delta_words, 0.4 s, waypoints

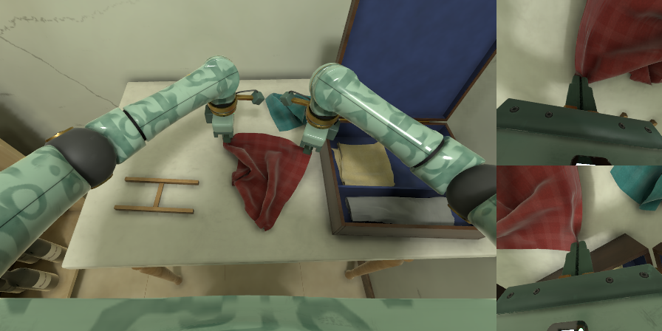R 158 509 371, 0 100 5, 36 -5 93, 2. L -60 529 424, 0 100 4, 0 4 -100, 2. Base. Head 0 58. Camera 566, 0 85 53, 100 0 0

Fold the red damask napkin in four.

R left 1 up 28 near 8 tipaway 3 ccw 5 tipright 1 open 1 L left 12 up 41 near 22 tipaway 4 open 2 B500500500
